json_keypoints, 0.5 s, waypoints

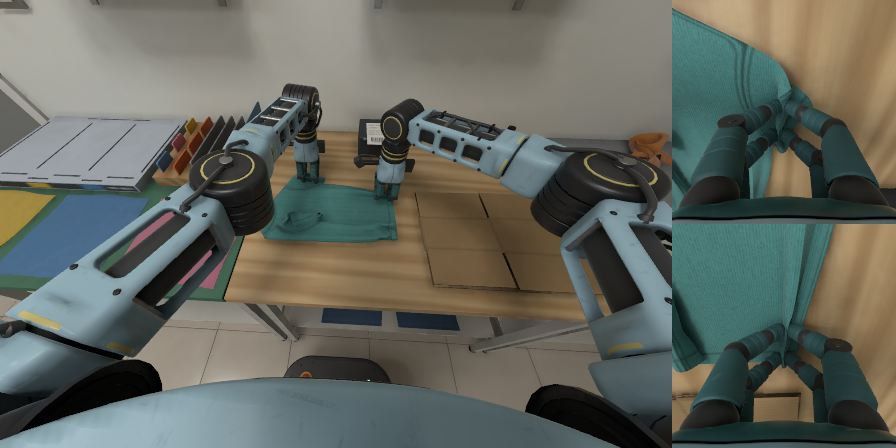R 569 -109 18, 2 0 -100, 100 -1 2, 0, tips 19 -5 132, 19 10 132, -19 7 132, -19 -9 132. L 633 107 17, 0 0 -100, 100 0 0, 0, tips 19 7 132, 19 -8 132, -19 -13 131, -19 3 131. Base. Head 3 54. Camera 126 3 490, 58 3 -82, 5 -100 0
{"right": {"points": [565.7, -109.1, 138.4, 558.7, -109.0, 18.2, 578.7, -109.1, 18.7], "thumb": [18.6, -5.4, 131.9], "index": [18.6, 10.1, 132.1], "middle": [-18.6, 7.2, 132.4], "ring": [-18.6, -8.7, 131.9]}, "left": {"points": [632.9, 106.3, 136.9, 642.5, 106.6, 16.8, 622.5, 106.7, 16.9], "thumb": [18.6, 6.9, 131.6], "index": [18.6, -8.3, 131.9], "middle": [-18.6, -13.4, 131.0], "ring": [-18.6, 2.6, 131.1]}, "base": [0.0, 0.0, 0.000], "head": [0.049, 0.951]}

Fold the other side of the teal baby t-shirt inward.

{"right": {"points": [566.4, -109.0, 142.7, 559.2, -108.9, 22.5, 579.2, -109.1, 23.0], "thumb": [18.7, 22.3, 113.2], "index": [18.6, -29.8, 102.2], "middle": [-18.6, -33.3, 100.5], "ring": [-18.6, 31.0, 102.0]}, "left": {"points": [635.3, 107.0, 142.1, 645.0, 106.5, 22.1, 625.0, 106.6, 22.1], "thumb": [18.6, -21.0, 113.8], "index": [18.6, 32.3, 101.1], "middle": [-18.6, 26.0, 104.1], "ring": [-18.6, -33.4, 101.3]}, "base": [0.1, 0.0, 0.000], "head": [0.052, 0.950]}
